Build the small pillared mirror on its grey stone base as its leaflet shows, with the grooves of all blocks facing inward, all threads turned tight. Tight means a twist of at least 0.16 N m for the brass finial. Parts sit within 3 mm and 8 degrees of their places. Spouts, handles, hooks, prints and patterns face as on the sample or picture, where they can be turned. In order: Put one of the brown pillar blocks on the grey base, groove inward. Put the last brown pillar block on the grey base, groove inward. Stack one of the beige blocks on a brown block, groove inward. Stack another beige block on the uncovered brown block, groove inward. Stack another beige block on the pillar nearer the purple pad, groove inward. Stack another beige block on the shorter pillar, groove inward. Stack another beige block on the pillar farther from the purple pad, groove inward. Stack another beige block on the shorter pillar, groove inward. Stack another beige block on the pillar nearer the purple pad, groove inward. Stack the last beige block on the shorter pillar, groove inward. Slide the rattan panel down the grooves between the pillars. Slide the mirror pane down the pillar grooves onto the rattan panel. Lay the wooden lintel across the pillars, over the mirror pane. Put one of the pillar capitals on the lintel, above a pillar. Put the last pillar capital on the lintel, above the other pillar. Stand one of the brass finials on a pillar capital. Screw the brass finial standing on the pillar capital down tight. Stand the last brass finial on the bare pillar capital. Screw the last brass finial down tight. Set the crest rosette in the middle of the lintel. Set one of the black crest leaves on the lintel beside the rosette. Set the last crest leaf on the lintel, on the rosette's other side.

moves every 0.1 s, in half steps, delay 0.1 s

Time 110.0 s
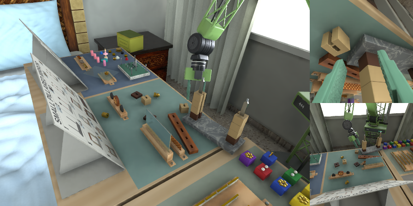C536 R553631433499587451600500497049e607474453

R458516533494472500500
R468510528496480500500
R476508522498490500500
R488502512
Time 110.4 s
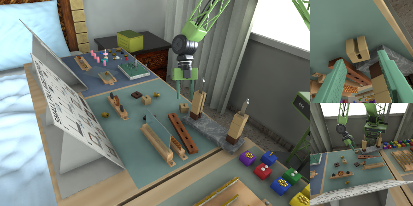C536 R545633439507586449599499513049e600481458

hold
R500500500
hold
hold
R500508494
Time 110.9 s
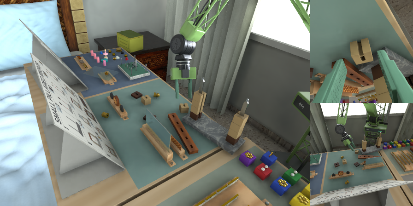C536 R545633440507586449599500513049e600481459

R502516490
R502528484500500502500
R502534480
R502532480
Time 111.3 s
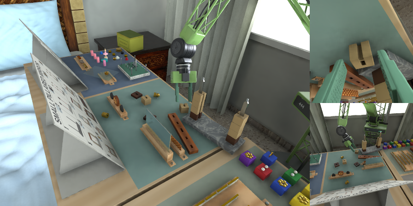C536 R545639436506586449599500512049e597484457

R502526484
R502520488
R500516490
hold
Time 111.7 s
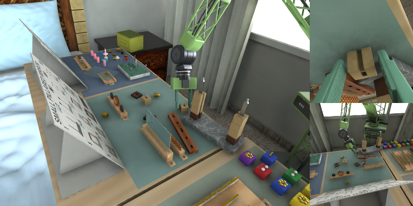C536 R545643434506586449599500512049e595486456

R500502498
hold
hold
R500500502500500500460
R500500502500500500460
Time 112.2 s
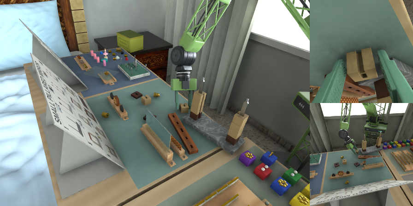C536 R545644433506586449599500513049e594487456

R500500500500500500460
R500500498500500500462
hold
hold
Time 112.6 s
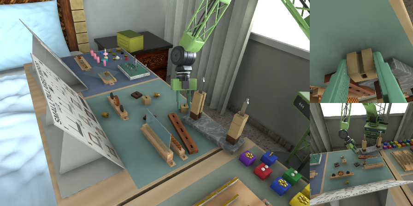C536 R545644433506586449599500513035e594487456

hold
hold
R500486500
R500470500
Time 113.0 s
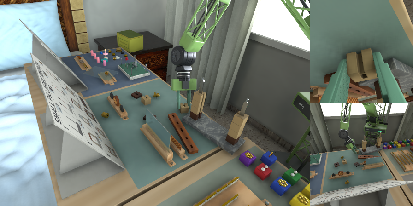C536 R545643433506586449599500512034e595486455

R502448500
R502430500500498500500
R504410500502492500500
R510400498502486500500
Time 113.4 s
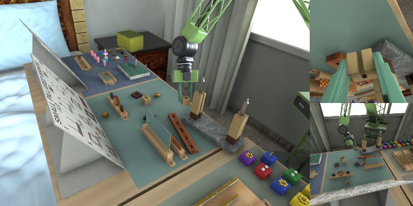C536 R546628433507586450599501515034e604477453

R522398494502482500500
R534400490502480498500
R550412481502478498500
R566426475500478500500
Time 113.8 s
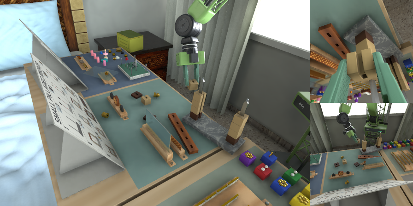C536 R553607431514587453596500529034e618464448

R580442467500478500500
R585456459500478500500
R579464443500478498500
R569464429498478498500
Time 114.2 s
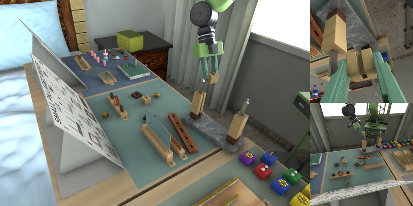C536 R571596422522587456589501545034e633453441

R549466415498478498500
R531466408498478498500
R521472402498478498500
R521476402498480498500
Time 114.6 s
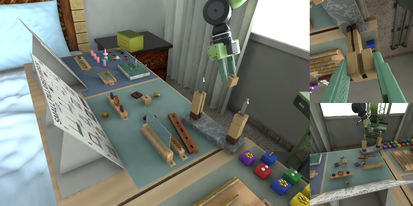C536 R579589402530587460581500559034e639449429

R525482408498484498500
R529490420498488498500
R527498444498492500500
R520502468
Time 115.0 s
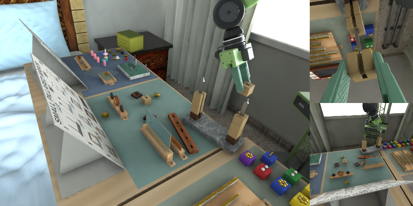C536 R585586384534586462574500567034e642448419

R508500486
R502500496
hold
hold
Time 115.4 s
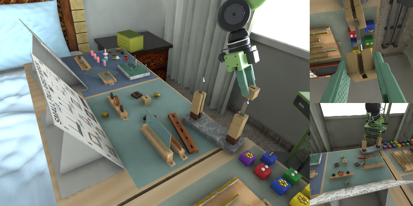C536 R586586383534586462574500567034e643448419

hold
R500504502
R500508502
R500512500498500498500
R500512500
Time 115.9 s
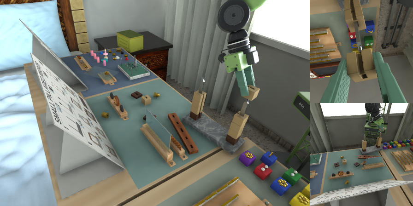C536 R586587383534586462574500567034e641448419

R500512500
R502510500
R500508500
hold
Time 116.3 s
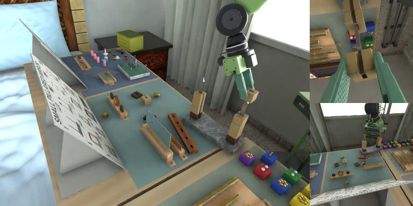C536 R586590383535585461574500567034e640449419

hold
R500508500
R500520500
R500532500
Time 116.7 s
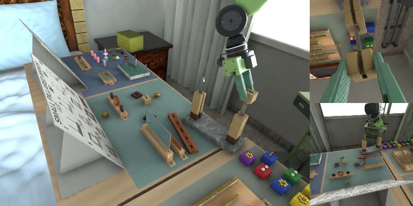C536 R586592383535585461574500567034e638450418

R500540500
R500552500
R500558500502500500500
R500544500
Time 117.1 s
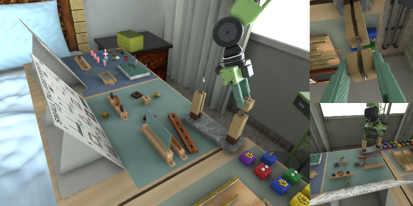C536 R586602383535585461574500567034e630455417

R500526500
hold
R500502500
hold
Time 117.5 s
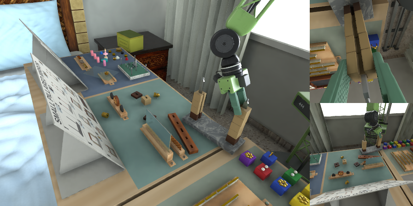C536 R586606383535586462574500567034e628456417

hold
R500500500500500500514
hold
hold
hold
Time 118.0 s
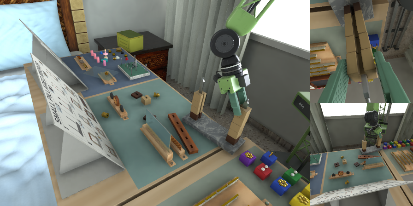C536 R586607383535586462574500567044e628456417

hold
hold
R496490506
R490476512
R482460518
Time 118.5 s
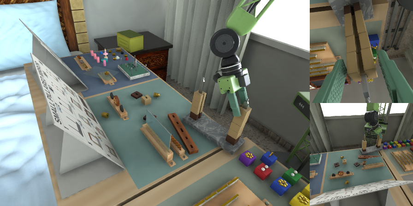C536 R586605384535586462574500567049e629455418

R472454520
R452466527
R426486531
R408508529500502500500
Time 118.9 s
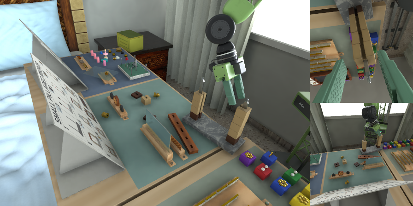C536 R577597389535586462574500567049e628456421

R402520527500504500500
R402530527500506500500
R402532531500506502500
R407532539500506502500
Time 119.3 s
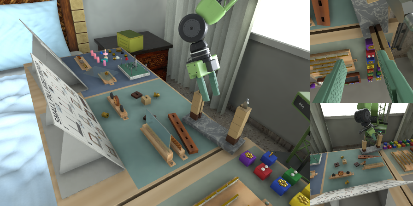C536 R556602395534586461576499565049e614466425

R411534545
R417534555500504500500
R423534563500506502500
R431534573500506502500
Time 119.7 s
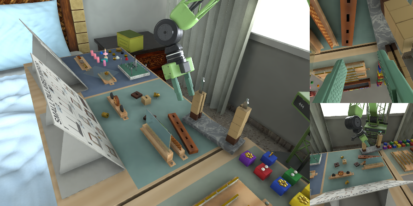C536 R539608405533586460578499563049e603475430

R439534579500504500500
R443532585500504500500
R445534583500506502500
R445538581500506502500
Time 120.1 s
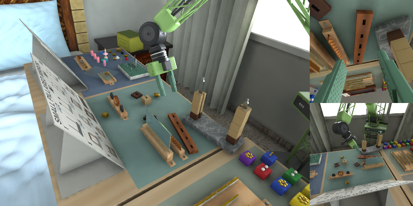C536 R523616424531586458581500559049e591489444

R441540579500504500500
R437544575500504500500
R435544569500506500500
R437544561
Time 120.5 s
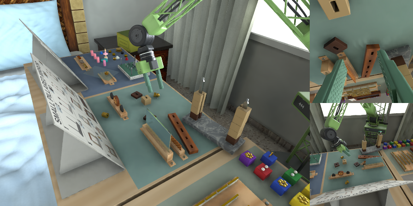C536 R510625441529585457583500556049e581503455

R443542553
R456530537
R474518520500502502500
R488508508
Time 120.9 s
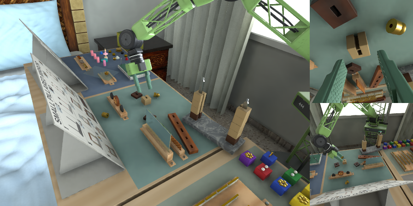C536 R498633451529585457583500555049e575515460

hold
hold
hold
R504508496
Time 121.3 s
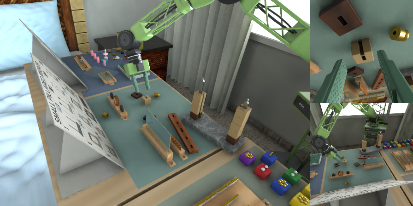C536 R497633452528586456584500555049e574515460

R508518490
R510528486502500500500
R512534484
R512534484
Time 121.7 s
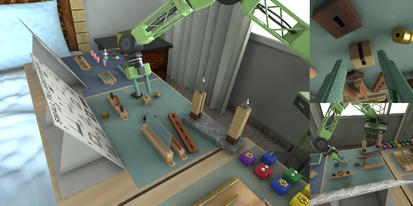C536 R500639449528586457584500555049e574516459

R508528486
R506520490
R506514492
hold
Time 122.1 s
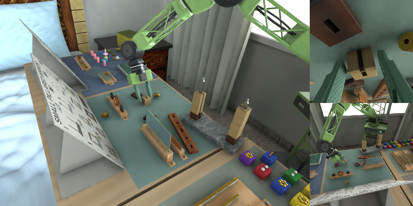C536 R501644447528586457584500555049e573518458

R500502498
hold
R500500500
R500498500500500500460
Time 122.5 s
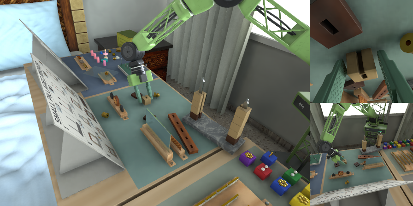C536 R501644446528586457584500555049e573518458

R500498500500500500460
R500500500500500500460
R500500500500500500464
hold
